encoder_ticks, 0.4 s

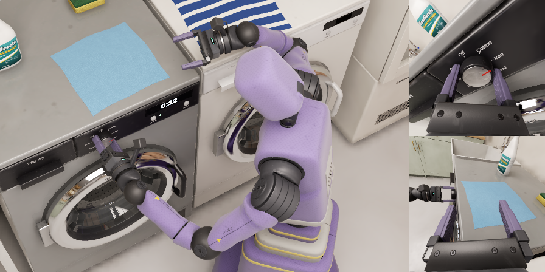R joints 20 60 24 142 -109 52 -1, 393 -179 960, 85 51 -12, 52 -79 32, 68. L joints 43 19 -27 83 -90 24 -103, 548 25 777, 71 -71 0, -50 -50 -70, 51. Torso joints 161. Camera 111 942 2304, 10 -55 -83, -97 -24 4
2274,2736,2324,3667,813,2639,2034,68,2539,2261,1739,2996,1023,2326,875,51,161

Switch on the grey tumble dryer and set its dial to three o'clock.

2275,2736,2323,3666,813,2639,2034,68,2540,2260,1739,2992,1026,2328,871,65,161
